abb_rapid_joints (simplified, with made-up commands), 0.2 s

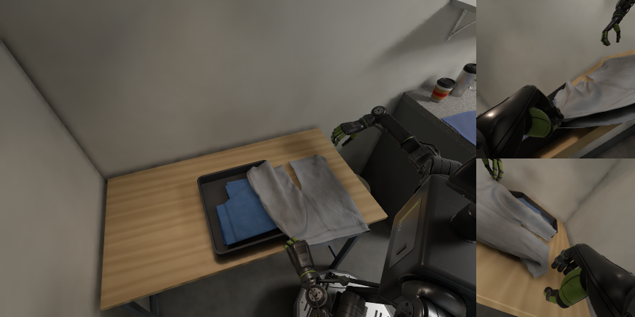R joints -7 55 34 64 106 -86 -83, 361 -561 96, 27 25 -93, 68 63 37, 38, tips 15 20 124, 21 73 125, 4 74 125, -12 74 122, -28 76 109. L joints 12 53 -61 129 -27 -21 65, 349 40 85, 42 -46 -78, -54 57 -62, 0, tips 12 -43 123, 21 -49 125, 4 -52 127, -12 -47 122, -27 -49 109. Torso joints 453. Base. Camera 305 466 1029, 37 -55 -75, -86 -52 -4
T_ROB_R: MoveAbsJ [-7.4,54.5,34.0,64.0,106.2,-86.1,-83.4], v10, fine, tool0;
T_ROB_R: g_MoveTo 38.4;
T_ROB_R: Set_thumb [15.0,20.2,124.2];
T_ROB_R: Set_index [21.0,72.9,125.4];
T_ROB_R: Set_middle [3.7,74.3,124.8];
T_ROB_R: Set_ring [-12.3,73.8,121.6];
T_ROB_R: Set_little [-27.7,76.1,109.2];
T_ROB_L: MoveAbsJ [12.5,52.9,-61.1,128.7,-26.9,-21.0,65.4], v10, fine, tool0;
T_ROB_L: g_MoveTo 0.0;
T_ROB_L: Set_thumb [11.9,-43.4,123.2];
T_ROB_L: Set_index [21.4,-48.5,125.1];
T_ROB_L: Set_middle [4.2,-51.8,127.4];
T_ROB_L: Set_ring [-12.4,-47.3,122.0];
T_ROB_L: Set_little [-27.1,-48.6,109.1];
Set_torso [453.1];
Set_base [0.0,0.0,0.0];

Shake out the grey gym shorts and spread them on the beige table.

T_ROB_R: MoveAbsJ [-7.3,54.3,31.0,66.4,105.7,-83.7,-82.4], v100, fine, tool0;
T_ROB_R: g_MoveTo 26.8;
T_ROB_R: Set_thumb [16.0,33.2,122.2];
T_ROB_R: Set_index [21.0,66.9,124.4];
T_ROB_R: Set_middle [3.7,71.3,124.8];
T_ROB_R: Set_ring [-12.3,72.9,121.5];
T_ROB_R: Set_little [-27.6,75.4,109.2];
T_ROB_L: Set_thumb [22.1,-83.9,96.3];
T_ROB_L: Set_index [17.7,-23.7,110.4];
T_ROB_L: Set_middle [5.2,-34.3,117.1];
T_ROB_L: Set_ring [-12.4,-48.2,122.0];
Set_base [0.1,-0.1,0.0];
